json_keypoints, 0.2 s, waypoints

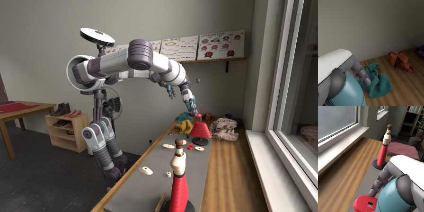R 735 -180 1092, 38 -10 -92, -25 -97 1, 21, tips 21 27 153, 24 82 155, 9 56 79. L 573 244 1124, 38 -9 -92, -24 -97 0, 43, tips 22 -14 153, 22 -101 155, 9 -54 93. Base. Camera 639 -1113 1378, -14 96 -25, 99 14 -4
{"right": {"points": [690.2, -167.6, 1202.0, 740.5, -159.7, 1091.4, 730.4, -199.7, 1091.6], "thumb": [21.4, 27.4, 153.1], "index": [23.5, 81.8, 154.9], "middle": [8.7, 56.2, 78.6]}, "left": {"points": [527.6, 254.6, 1234.8, 565.1, 213.1, 1124.0, 580.4, 274.4, 1124.3], "thumb": [21.7, -14.2, 153.2], "index": [21.6, -101.4, 154.6], "middle": [8.5, -54.4, 92.7]}, "base": [0.0, 0.0, 0.000]}

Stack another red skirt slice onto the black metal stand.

{"right": {"points": [709.8, -136.7, 1231.2, 757.7, -136.2, 1120.4, 751.2, -161.5, 1120.6], "thumb": [23.4, 43.4, 150.1], "index": [25.5, 67.8, 150.9], "middle": [8.7, 56.3, 78.6]}, "left": {"points": [527.3, 254.9, 1233.5, 564.7, 213.4, 1122.8, 580.0, 274.3, 1122.9], "thumb": [21.6, -14.3, 153.2], "index": [21.5, -101.1, 154.6], "middle": [8.5, -54.6, 92.3]}, "base": [-0.1, 0.0, 0.000]}
